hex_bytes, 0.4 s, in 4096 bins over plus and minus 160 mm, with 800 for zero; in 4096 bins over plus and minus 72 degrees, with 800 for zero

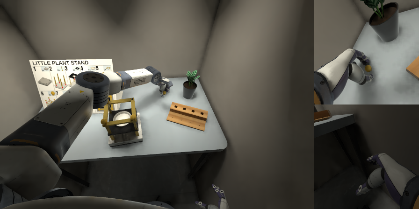R 237 757 88, -40 70 59, 83 0 56, 96, tips 15 -12 123, 21 106 124, 4 106 125, -13 107 122, -28 104 102. L 47 590 632, 0 100 0, -58 0 -81, 41, tips 15 -19 125, 23 -75 125, 6 -75 125, -10 -40 66, -22 -39 60. Base. Camera 1429, 0 75 66, 100 0 0

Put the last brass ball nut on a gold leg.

800800800800800800000800800800800800800800800800800800800800800800800800800800800800BD5806787800800870801800870801800800800800800800800800800
